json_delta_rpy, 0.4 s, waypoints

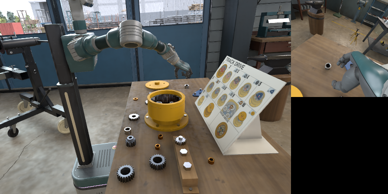R 657 -92 102, 4 32 -95, 99 -13 -1, 47, tips 15 15 124, 23 78 126, 7 78 125, -10 40 66, -21 39 60. Base. Camera 294 -1157 453, 10 91 -40, 99 -13 -6

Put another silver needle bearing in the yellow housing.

{"arm": {"position": {"x": 47.9, "y": 40.1, "z": -47.9}, "rotation": {"roll": 2.6, "pitch": -0.9, "yaw": -24.0}, "grip": 0.50, "thumb": {"thumb_x": 0.1, "thumb_y": -0.2, "thumb_z": -0.2}, "ring": {"ring_x": 0.0, "ring_y": 0.1, "ring_z": 0.1}, "little": {"little_x": 0.2, "little_y": 0.0, "little_z": 0.0}}}
